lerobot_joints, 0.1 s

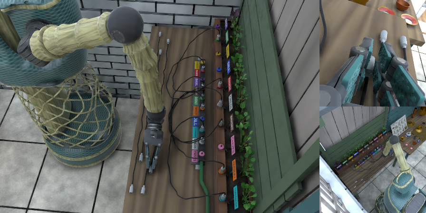R joints 127 16 -9 119 78 65 172, 580 -589 44, -4 -90 -44, -100 4 0, 13. Torso joints 597. Base. Camera 649 -1117 1246, -3 57 -82, 100 6 0
{"j1.pos": 127.5, "j2.pos": 16.0, "j3.pos": -8.7, "j4.pos": 118.9, "j5.pos": 77.8, "j6.pos": 65.1, "j7.pos": 171.9, "grip.pos": 11, "t1.pos": 597.2, "forward.pos": 0.0, "left.pos": 0.0, "turn_left.pos": 0.0}

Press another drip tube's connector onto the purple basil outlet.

{"j1.pos": 131.9, "j2.pos": 15.5, "j3.pos": -8.6, "j4.pos": 121.6, "j5.pos": 77.6, "j6.pos": 64.5, "j7.pos": 169.7, "grip.pos": 0, "t1.pos": 597.7, "forward.pos": -0.1, "left.pos": 0.0, "turn_left.pos": 0.0}
